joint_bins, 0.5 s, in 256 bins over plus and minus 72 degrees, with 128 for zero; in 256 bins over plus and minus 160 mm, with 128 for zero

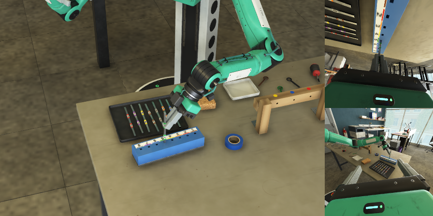R joints 41 24 -10 109 -79 80 -48, 570 -108 1140, 8 98 -18, 97 -3 24, 110. L joints 47 45 -28 79 68 -73 158, 756 395 924, 51 -35 -78, 56 83 0, 5. Torso joints 606. Camera 1829 1075 2074, -64 -42 -65, -55 84 0

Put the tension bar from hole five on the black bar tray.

128 128 128 128 128 128 128 255 136 128 127 134 126 119 132 1 128
